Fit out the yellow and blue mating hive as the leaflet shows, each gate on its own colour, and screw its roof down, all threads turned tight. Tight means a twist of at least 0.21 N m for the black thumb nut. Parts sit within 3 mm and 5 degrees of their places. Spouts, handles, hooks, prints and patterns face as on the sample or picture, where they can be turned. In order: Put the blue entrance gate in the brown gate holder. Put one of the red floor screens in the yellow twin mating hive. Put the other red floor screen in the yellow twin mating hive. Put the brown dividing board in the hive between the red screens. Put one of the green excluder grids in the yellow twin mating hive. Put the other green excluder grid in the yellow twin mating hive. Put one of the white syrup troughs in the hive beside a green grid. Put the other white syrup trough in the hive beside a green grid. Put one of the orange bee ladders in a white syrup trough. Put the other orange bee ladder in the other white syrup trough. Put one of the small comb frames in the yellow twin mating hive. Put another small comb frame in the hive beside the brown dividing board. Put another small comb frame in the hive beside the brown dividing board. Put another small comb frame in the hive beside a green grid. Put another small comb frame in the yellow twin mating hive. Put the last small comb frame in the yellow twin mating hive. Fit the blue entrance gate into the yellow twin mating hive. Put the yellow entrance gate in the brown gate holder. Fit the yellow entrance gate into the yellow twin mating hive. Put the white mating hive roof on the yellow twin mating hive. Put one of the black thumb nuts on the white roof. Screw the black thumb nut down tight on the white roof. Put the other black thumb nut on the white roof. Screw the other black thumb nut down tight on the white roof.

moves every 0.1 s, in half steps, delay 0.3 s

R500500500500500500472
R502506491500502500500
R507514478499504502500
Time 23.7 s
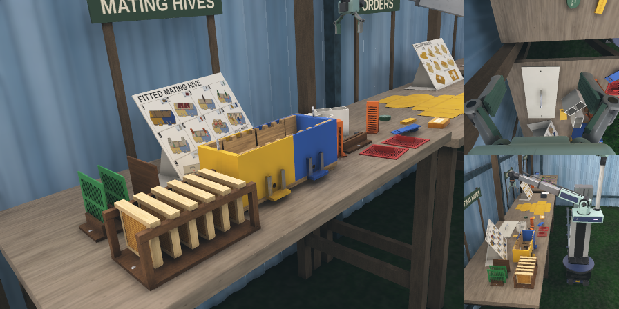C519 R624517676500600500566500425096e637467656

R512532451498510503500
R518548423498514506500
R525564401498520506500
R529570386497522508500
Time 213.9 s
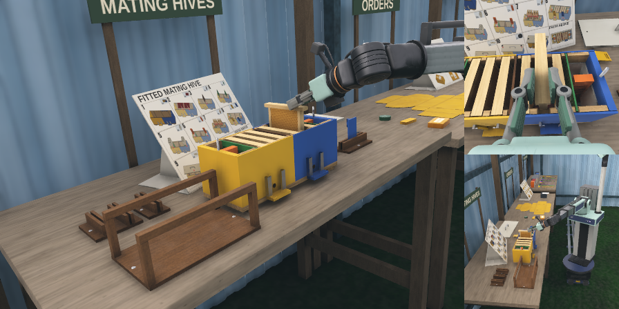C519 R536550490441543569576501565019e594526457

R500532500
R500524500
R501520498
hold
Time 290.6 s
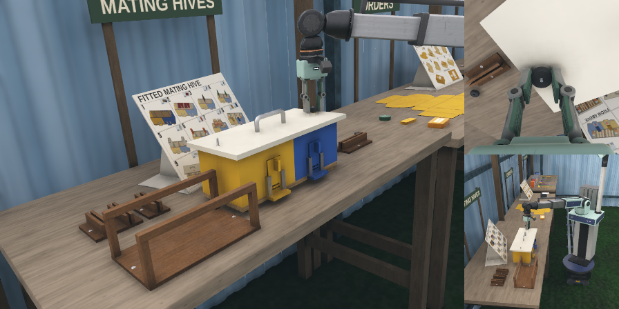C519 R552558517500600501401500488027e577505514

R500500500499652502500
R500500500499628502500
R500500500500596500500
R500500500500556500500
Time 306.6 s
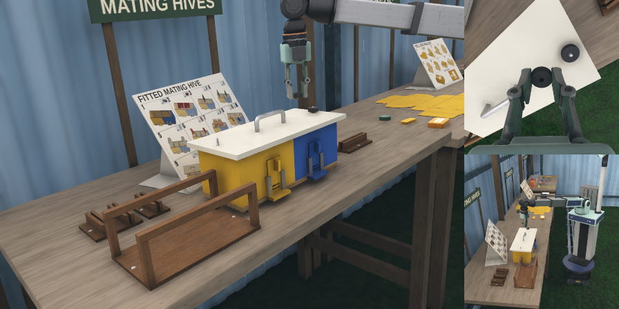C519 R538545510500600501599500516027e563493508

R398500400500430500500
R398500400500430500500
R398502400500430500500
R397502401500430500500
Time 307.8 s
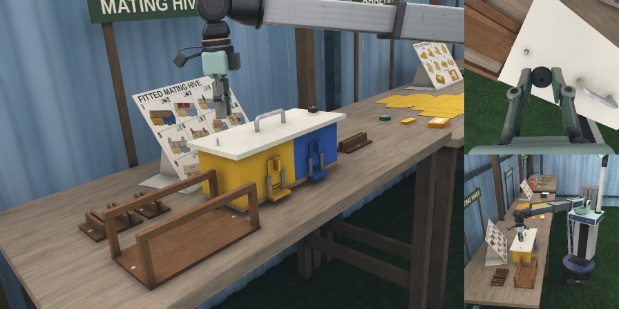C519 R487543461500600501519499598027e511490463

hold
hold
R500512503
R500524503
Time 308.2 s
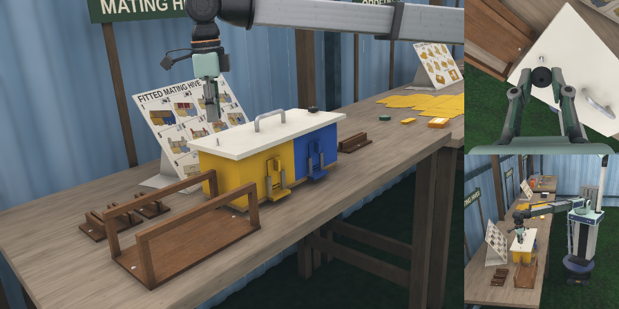C519 R484543458500600501513499599027e509490461

R502542501
R500550500
R500548500
R500538500
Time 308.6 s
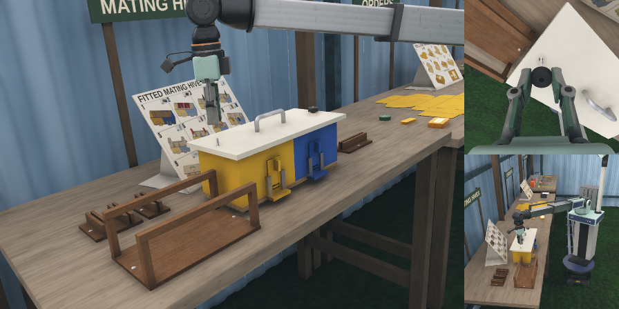C519 R485546458500600500513500599027e509493461

R502528501499500502500
R502524501
R500524500
R500522500
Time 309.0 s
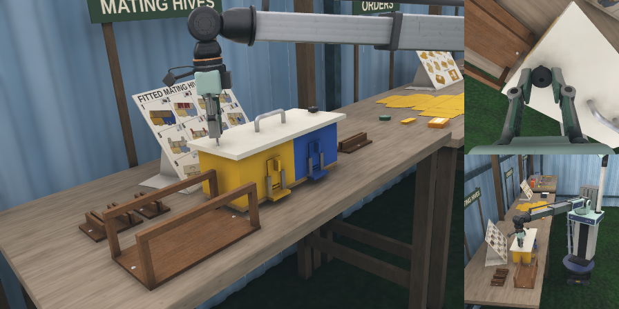C519 R485553458500600500513500599027e509499461

hold
R500506500
hold
hold
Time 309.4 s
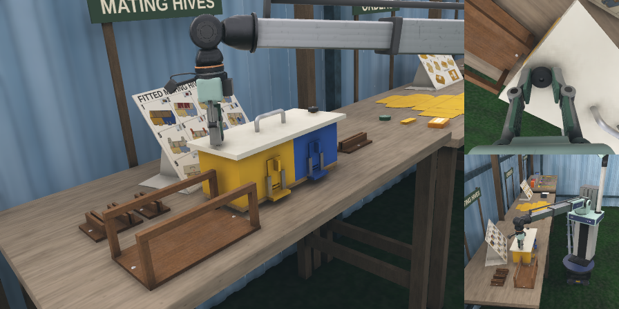C519 R485557458499600500513500599027e510502461

R500500500500520500500
R500500500500546500500
R500500500500588500500
R500500500498620499500
R500502500498644499500
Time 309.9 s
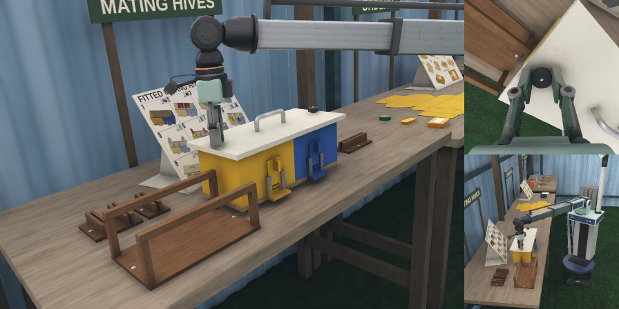C519 R485557458499600500515500599027e510503461

R500502500498652499500
R500502500498656499500
R500502500498656499500
R500502500498656499500
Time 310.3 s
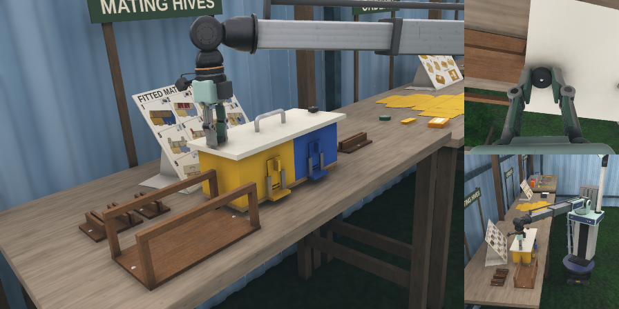C519 R485557458499600500568500574027e510503461

R500502500500656500500
R500502500500656500500
R500502500500656500500
R500502500499656502500
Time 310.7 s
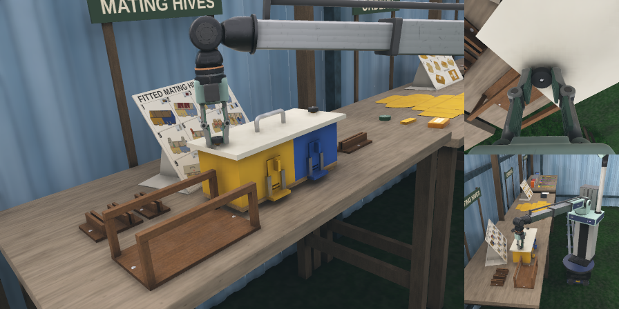C519 R485557458500600500600500494027e509503461

R500502500499658502500
R500502500499658502500
R500502500500658500500
R500502500500656500500
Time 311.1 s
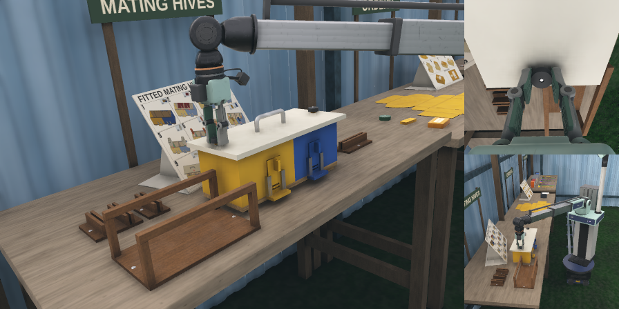C519 R485557458500600500548500412027e510503461

R500502500500656500500
R499502502500656500500
R499502502500656500500
R499502502500656500500
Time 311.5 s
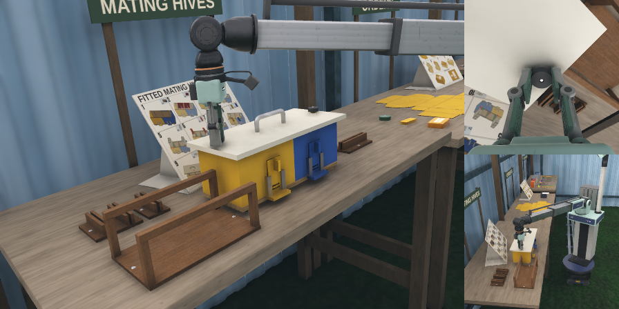C519 R485557458500600500461500408027e509503461

R500502500499656502500
R500502500499658502500
R500502500500658500500
R500502500500656500500
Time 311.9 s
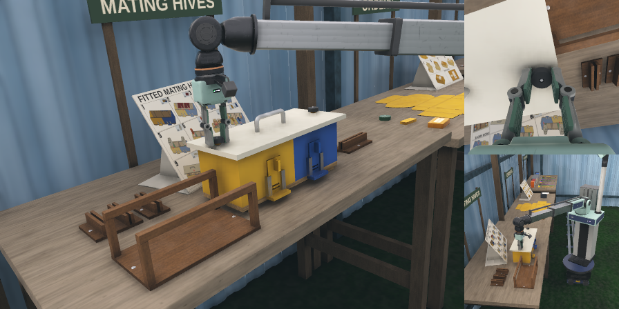C519 R485557458500600500404500473027e509503461

R500502500500652500500
R500502500499628502500
R500502500499596502500
R500502500500556500500
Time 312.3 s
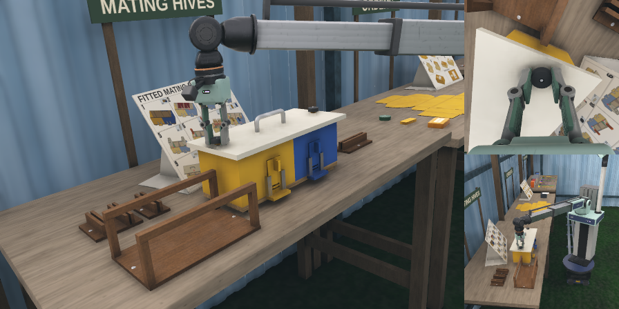C519 R485557458500600500413500549027e509503461

R500502500500528500500
hold
hold
hold
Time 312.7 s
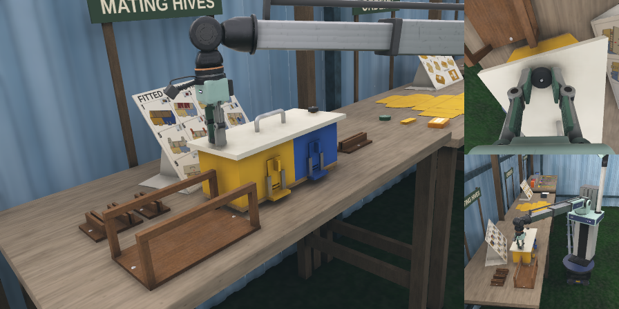C519 R485557458500600500457500590027e509503461

hold
R500500500500478500510
R500498500500452500500
R500498500500412500500
R500498500500378500500
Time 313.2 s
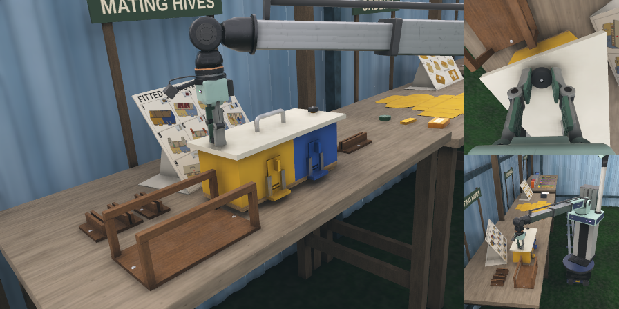C519 R485557458500600500462500592027e509503461

R500498500500356500500
R500498500500348500500
R500500500500346500500
R500500500500344500500
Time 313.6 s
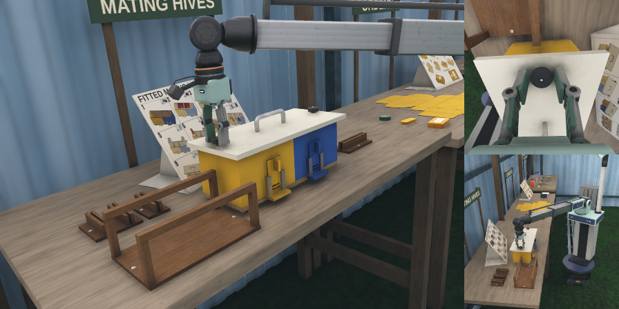C519 R485557458500600500428500570037e509503461

R500500500500344500500
R500500500500342500500
R500500500500344500500
R500500500500344500500
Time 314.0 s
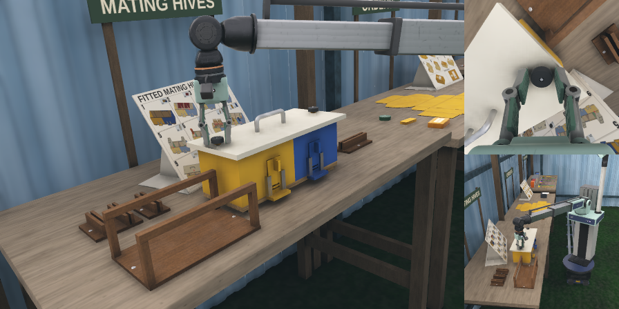C519 R485557458500600500401500489037e509503461

R500500500500344500500
R500500500500344500500
R500500500500344500500
R500500500500344500500
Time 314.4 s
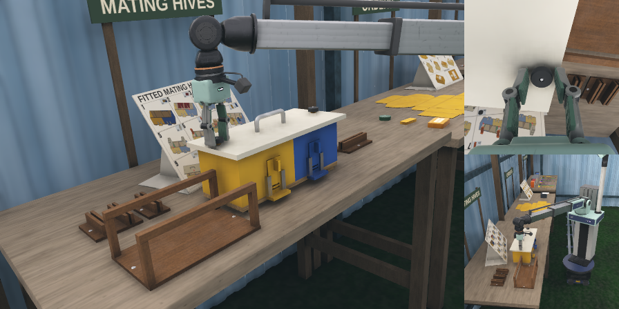C519 R485557458500600500447500415037e509503461

R500500500500342500500
R500500500500342500500
R500500500502344501500
R500500500502344501500
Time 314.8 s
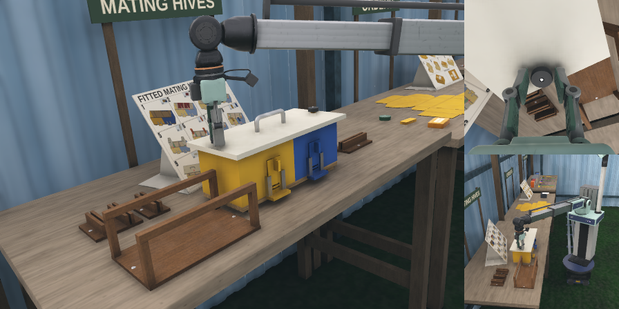C519 R485557458500600500533500406037e509503461

R500500500500344500500
R500500500500344500500
R500500500500344500500
R500500500500344500500
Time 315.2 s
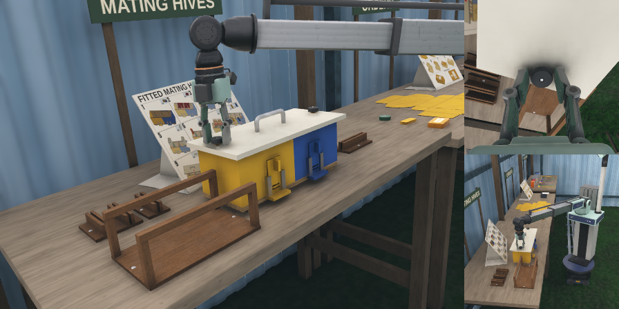C519 R485557458500600500597500478037e510503461

R500500500500342500500
R500500500500348500500
R500500500500372500500
R500500500500408500463
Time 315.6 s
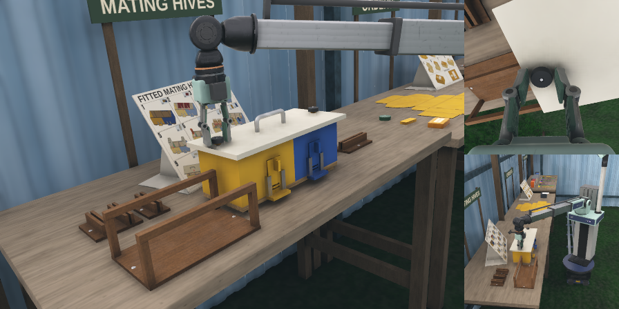C519 R485557458500600500585500553037e510503461

R500500500500464500500
R500500500500518500500
R500500500500576500500
R500500500500618500500
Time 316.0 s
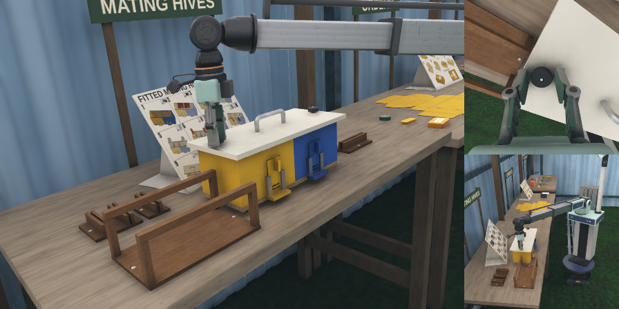C519 R485557458500600500521500598037e509503461

R500500500500644500500
R500500500500652500500
R500500500500656500500
R500500500500656500500
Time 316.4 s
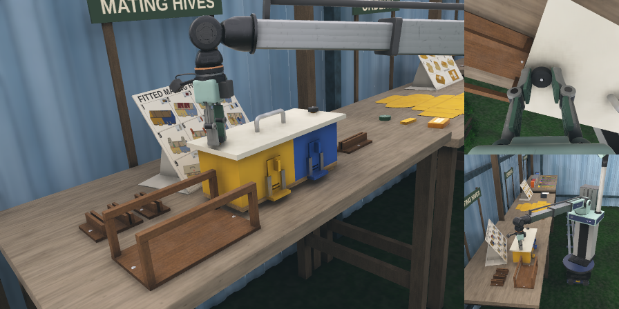C519 R485557458500600500550500586027e509503461

R500500500500656500500
R500500500500656500500
R500500500500656500500
R500500500500658500500
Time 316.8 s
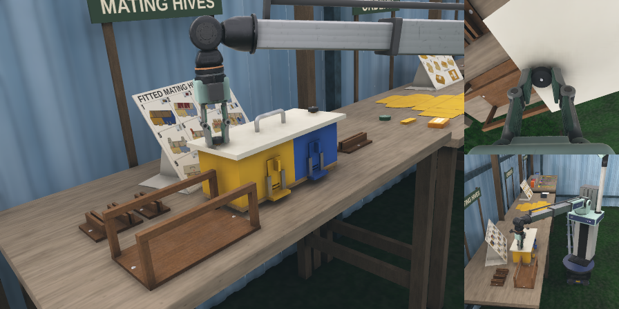C519 R485557458500600500599500516027e510503461

R500500500500658500500
R500500500499656502500
R500500500499656502500
R500500500499656502500
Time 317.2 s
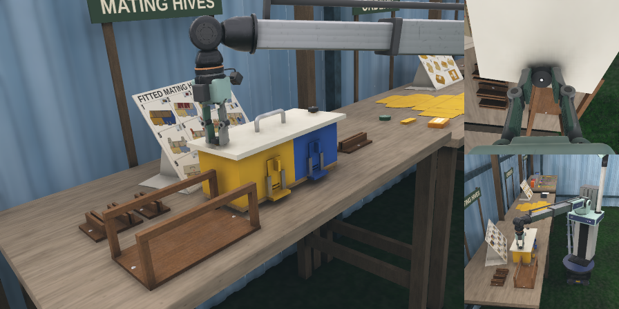C519 R485557458500600500574500433027e509503461

R500500500500656500500
R500500500500656500500
R500500500499658502500
R499500502499658502500
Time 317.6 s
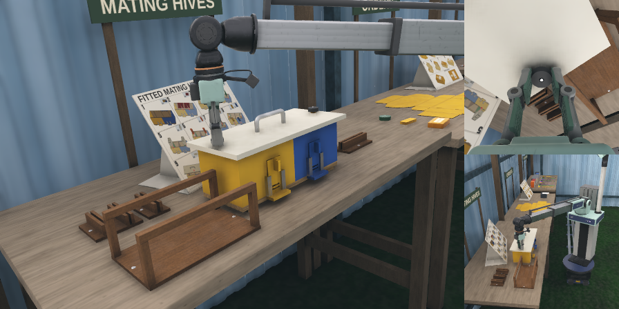C519 R485557458500600500494500400027e510503461

R499500502500656500500
R499500502500656500500
R500502500500656500500
R500502500499658502500
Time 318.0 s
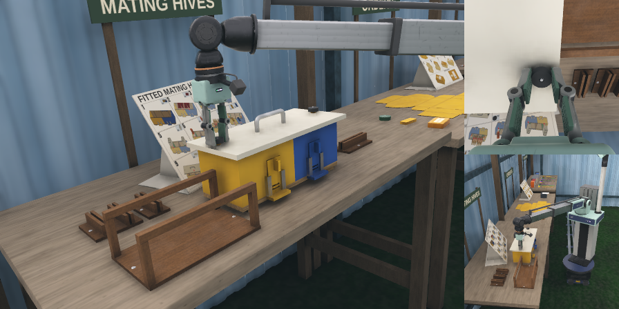C519 R485557458500600500418500443027e509503461

R500502500500656500500
R500502500500652500500
R500502500500628500500
R500500500500596500500
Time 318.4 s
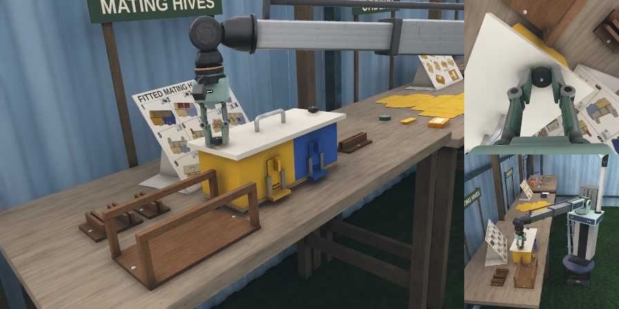C519 R485557458500600500404500528027e509503461

R500500500500558500500
hold
hold
hold
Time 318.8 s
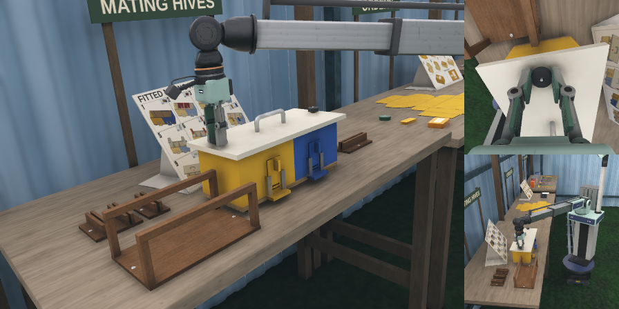C519 R485557458500600500450500587027e509503461

hold
R500500500500478500510
R500500500500454500500
R500500500500412500500
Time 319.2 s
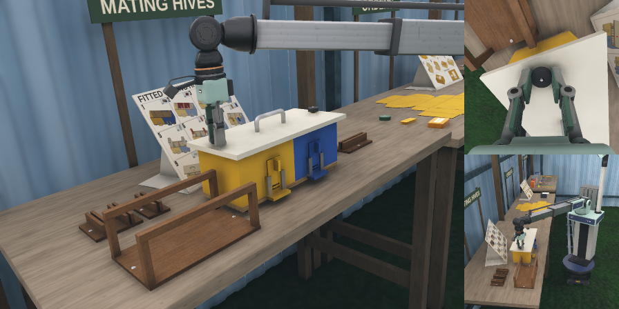C519 R485557458500600500461500592027e509503461

R500500500500380500500
R500500500500356500500
R500500500500348500500
R500500500500344500500
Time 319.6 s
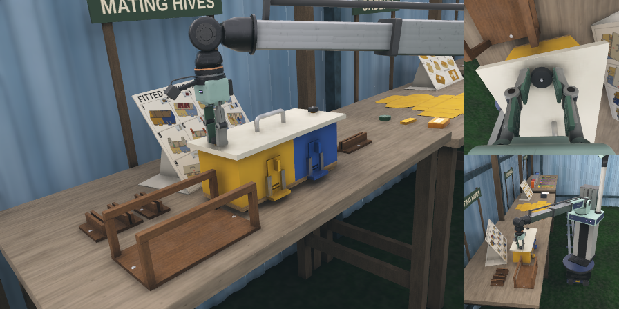C519 R485557458500600500442500581037e509503461

R500500500500344500500
R500500500500344500500
R500500500500344500500
R500500500500344500500
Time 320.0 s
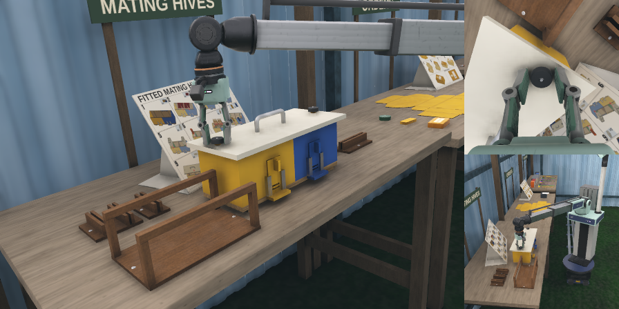C519 R485557458500600500401500511037e509503461

R500500500500344500500
R500500500500344500500
R500500500500344500500
R500500500500344500500
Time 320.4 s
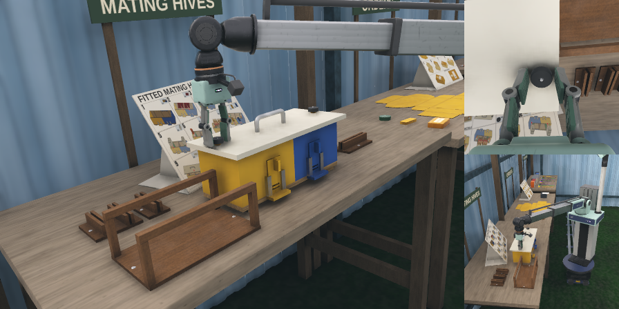C519 R485557458500600500429500429037e509503461

R500500500500344500500
R500500500500342500500
R500500500500342500500
R500500500500344500500
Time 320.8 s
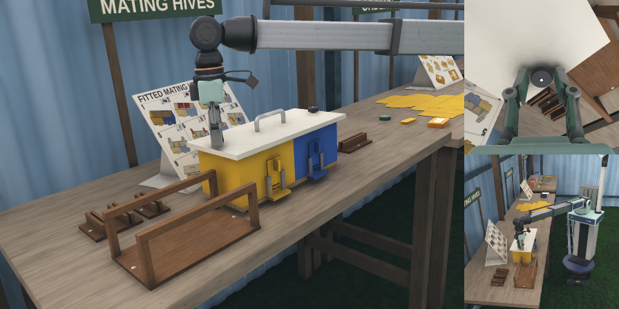C519 R485557458500600500522500402037e509503461

R500500500502344501500
R500500500502344501500
R500500500500344500500
R500500500500344500500
